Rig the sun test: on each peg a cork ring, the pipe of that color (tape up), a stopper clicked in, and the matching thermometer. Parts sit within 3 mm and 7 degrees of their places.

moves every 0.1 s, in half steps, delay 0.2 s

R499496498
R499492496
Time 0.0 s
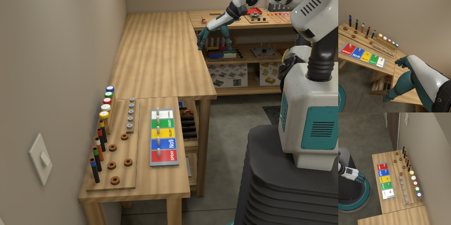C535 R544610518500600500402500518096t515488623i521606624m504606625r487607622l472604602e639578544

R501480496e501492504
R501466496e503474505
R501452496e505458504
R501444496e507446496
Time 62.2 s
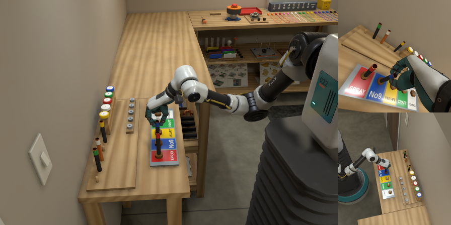C535 R487666471498600501400498509011t515534624i524560625m507560625r490543557l478542551e581656481

R476450504i500502500r500499503l500499503
R450468507r500499506l501498504
R419484509r500499505l501498503
R396492507r500499505l501499503
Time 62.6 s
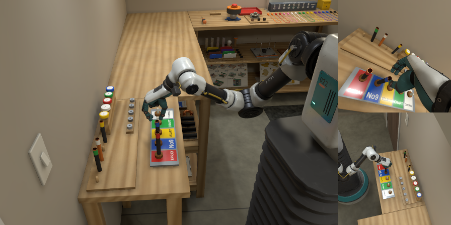C535 R484659472499600500400499509022t515529624i524566625m507565625r490541560l478540555e576654483

R384496505r500500502
R382498505r500500502l500500501
R385498503l500500501
R389500504l500500501
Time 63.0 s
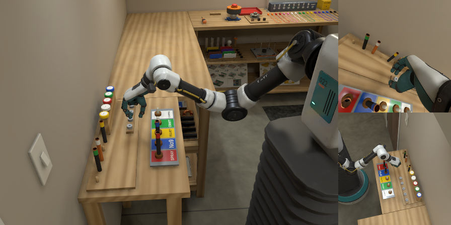C535 R463658474500600500400500509022t515528624i524566625m507565625r490540565l479539558e559649473

R397502505
R408502503l500501501
R427504503
R448506500
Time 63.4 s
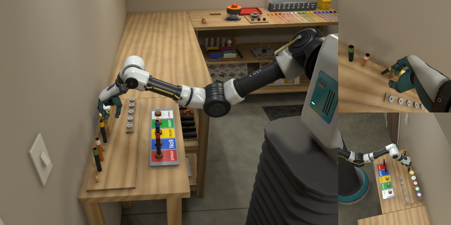C535 R440659475501600500400501509022t515528624i524566625m507565625r490540566l478539559e541636463

R473510501
R492510500
R502508499
hold
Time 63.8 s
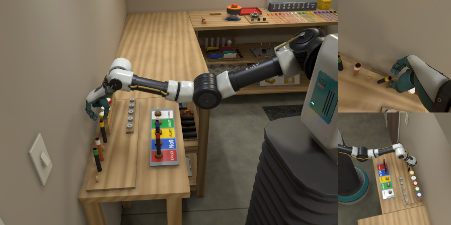C535 R430661476500600500400500509022t515528624i524566625m507565625r490540566l478539560e532624458

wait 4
R504496499
hold
hold
hold
R504516499
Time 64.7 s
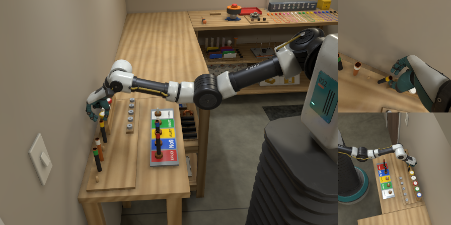C535 R430662476499600500400499509022t515528624i524566625m507565625r490540566l478539560e532625458

R505536497t500505500i500496500m500496500
R505534497
R502516499t500505500m500496500
Rt500504500i499496500m500496500
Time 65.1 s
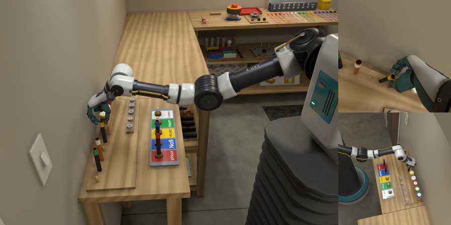C535 R430668476500600500400500509019t515530624i524564625m507564625r490540566l478539560e533625458

Rt500503500i500496500m500496500
Rt500501500i499500500m499500500
Rt501505498i500499499m500499499r500500499l501500499
R505490497t501510497i499497499m500497499r500500497l501500497
